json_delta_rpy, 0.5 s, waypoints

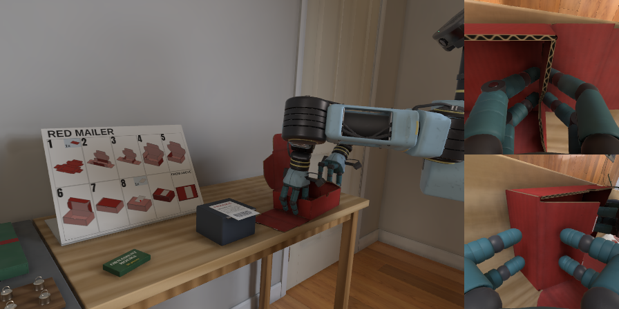R 433 -81 60, 6 67 -74, 0 74 67, 38, tips 19 -28 112, 19 26 111, -19 28 112, -19 -28 112. L 455 116 21, 9 0 -100, 6 100 1, 0, tips 18 7 131, 19 -8 130, -19 -8 131, -19 8 131. Base. Camera 11 989 361, 62 -77 -18, -77 -63 4

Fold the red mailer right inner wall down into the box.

{"right": {"position": {"x": 0.9, "y": 3.0, "z": -34.5}, "rotation": {"roll": -30.4, "pitch": -2.6, "yaw": -2.0}, "grip": 0.25, "thumb": {"thumb_x": 0.0, "thumb_y": 4.0, "thumb_z": -2.1}, "index": {"index_x": 0.0, "index_y": -5.8, "index_z": -3.2}, "middle": {"middle_x": 0.0, "middle_y": -5.9, "middle_z": -3.0}, "ring": {"ring_x": 0.0, "ring_y": 5.9, "ring_z": -3.0}}, "left": {"position": {"x": 0.0, "y": 0.6, "z": -1.5}, "rotation": {"roll": -0.1, "pitch": 0.1, "yaw": 0.0}, "thumb": {"thumb_x": 0.6, "thumb_y": -4.4, "thumb_z": -2.0}, "index": {"index_x": 0.0, "index_y": 6.7, "index_z": -2.3}, "middle": {"middle_x": 0.0, "middle_y": 5.0, "middle_z": -2.0}, "ring": {"ring_x": 0.0, "ring_y": -5.2, "ring_z": -2.1}}, "base": {"forward": 0.0, "left": 0.2, "turn_left": 0.0}}
